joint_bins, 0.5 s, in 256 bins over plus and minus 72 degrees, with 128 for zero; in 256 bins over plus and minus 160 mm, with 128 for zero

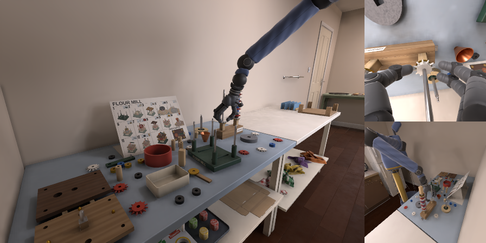R joints 68 125 -113 109 -31 -10 52, 150 -934 115, 20 -25 -95, 94 31 12, 55, tips 0 -39 164, 15 38 165, -15 38 165. Torso joints 798. Base. Camera 608 9 376, -19 -95 -25, -98 20 -1

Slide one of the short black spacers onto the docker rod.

125 132 130 142 124 122 131 78 128 129 125 128 124 124 128 124 124 130 128 128 128
